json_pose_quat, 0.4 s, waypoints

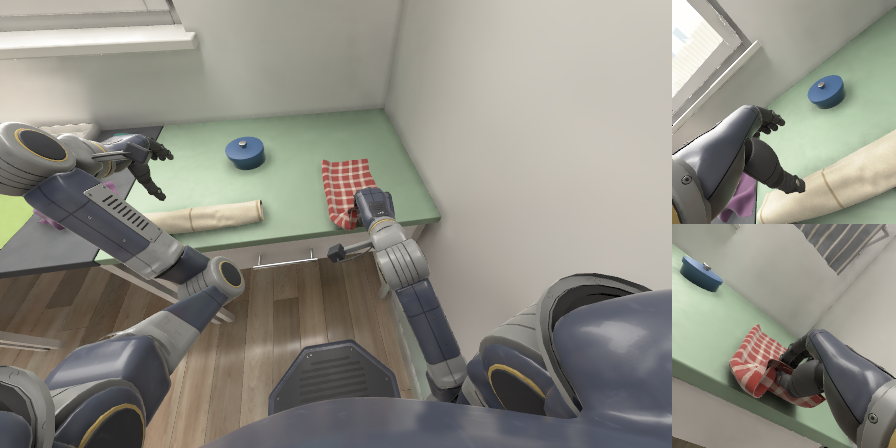R 452 -124 855, 55 0 -83, 83 0 55, 0, tips 16 42 122, 21 56 125, 3 55 124, -13 51 122, -27 53 109. L 541 318 951, 26 -1 -97, -97 -1 -26, 90, tips 14 6 124, 21 -100 125, 4 -100 125, -12 -100 122, -27 -96 106. Base. Head -9 54. Camera 104 -10 1298, 57 -9 -81, -15 -99 0
{"right": {"position": [0.452, -0.124, 0.855], "rotation": [0.203, 0.677, 0.677, 0.204], "gripper": 0.000, "thumb": [0.016, 0.042, 0.122], "index": [0.021, 0.056, 0.125], "middle": [0.003, 0.055, 0.124], "ring": [-0.013, 0.051, 0.122], "little": [-0.027, 0.053, 0.109]}, "left": {"position": [0.541, 0.318, 0.951], "rotation": [0.090, -0.704, 0.698, -0.094], "gripper": 0.090, "thumb": [0.014, 0.006, 0.124], "index": [0.021, -0.100, 0.125], "middle": [0.004, -0.100, 0.125], "ring": [-0.012, -0.100, 0.122], "little": [-0.027, -0.096, 0.106]}, "base": [0.000, 0.000, 0.000], "head": [-0.149, 0.950]}

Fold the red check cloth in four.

{"right": {"position": [0.483, -0.119, 0.885], "rotation": [0.201, 0.678, 0.678, 0.201], "thumb": [0.017, 0.053, 0.118], "index": [0.020, 0.046, 0.121], "middle": [0.004, 0.052, 0.123]}, "left": {"position": [0.541, 0.318, 0.952], "gripper": 0.089, "thumb": [0.015, 0.005, 0.124], "little": [-0.028, -0.099, 0.105]}, "head": [-0.157, 0.933]}
